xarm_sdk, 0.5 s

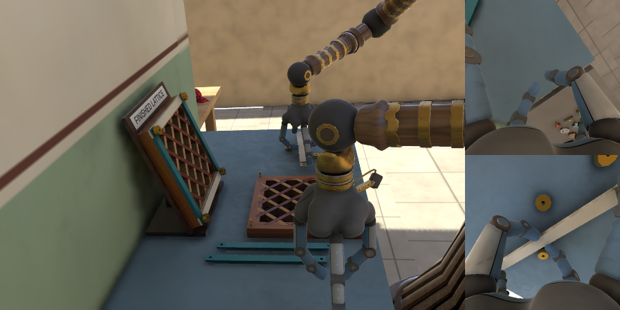R 538 -295 22, 0 0 -100, 98 19 0, 19, tips 0 -19 162, 142 0 160, 1 19 162, -143 0 159. L 480 562 170, 0 0 -100, -100 1 0, 19, tips 0 19 179, 144 0 159, 0 -19 179, -146 0 158. Base. Camera 527 1216 713, 16 -89 -42, -99 -14 -9
right.set_servo_cartesian([538.1, -295.4, 22.2, -179.9, -0.1, 100.8])
right.set_gripper_position(81)
right.move_thumb(0.0, -18.9, 161.9)
right.move_index(142.2, 0.3, 159.7)
right.move_middle(0.7, 19.4, 162.4)
right.move_ring(-142.8, -0.1, 159.2)
left.set_servo_cartesian([480.3, 561.7, 169.5, -180.0, 0.1, -90.7])
left.set_gripper_position(81)
left.move_thumb(0.0, 19.2, 178.7)
left.move_index(144.0, 0.0, 159.4)
left.move_middle(-0.2, -19.1, 178.9)
left.move_ring(-145.9, 0.0, 157.6)
base.move(0.0, 0.0, 0.0)

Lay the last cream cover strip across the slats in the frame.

right.set_servo_cartesian([561.8, -228.6, 82.1, -179.9, -0.1, 100.2])
right.set_gripper_position(17)
right.move_thumb(0.0, -13.5, 158.2)
right.move_index(142.1, 0.3, 159.7)
right.move_middle(0.6, 12.1, 157.9)
right.move_ring(-142.2, 0.2, 159.9)
left.set_servo_cartesian([480.3, 561.8, 169.5, -180.0, 0.2, -90.8])
left.set_gripper_position(82)
left.move_thumb(0.0, 18.9, 178.7)
left.move_index(146.1, 0.0, 157.5)
left.move_middle(-0.2, -19.2, 178.8)
left.move_ring(-145.8, 0.0, 157.7)
base.move(0.0, -0.1, 0.0)
